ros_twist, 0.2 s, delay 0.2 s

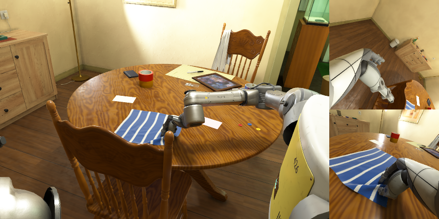R 556 -446 19, 37 13 -92, 48 -87 7, 14, tips 15 31 134, 25 61 136, 7 61 135, -11 44 71. L 570 309 465, 37 -86 -35, -75 -49 43, 104, tips 9 10 133, 25 -112 135, 7 -113 135, -11 -113 131. Camera 240 431 680, 30 -82 -49, -93 -37 4

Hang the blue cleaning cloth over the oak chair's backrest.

right_twist: {linear: {x: 0.004, y: -0.007, z: 0.000}, angular: {x: 0.00, y: 0.00, z: 0.00}}
right_gripper: {position: 0.000}
right_thumb: {thumb_x: 0.003, thumb_y: 0.016, thumb_z: 0.000}
right_index: {index_x: 0.000, index_y: -0.017, index_z: -0.003}
right_middle: {middle_x: 0.000, middle_y: -0.012, middle_z: -0.001}
right_ring: {ring_x: 0.000, ring_y: 0.000, ring_z: 0.000}
left_twist: {linear: {x: 0.000, y: 0.000, z: 0.000}, angular: {x: 0.00, y: 0.00, z: 0.00}}
left_gripper: {position: 0.104}
left_thumb: {thumb_x: 0.000, thumb_y: 0.000, thumb_z: 0.000}
left_index: {index_x: 0.000, index_y: 0.000, index_z: 0.000}
left_middle: {middle_x: 0.000, middle_y: 0.000, middle_z: 0.000}
left_ring: {ring_x: 0.000, ring_y: 0.000, ring_z: 0.000}
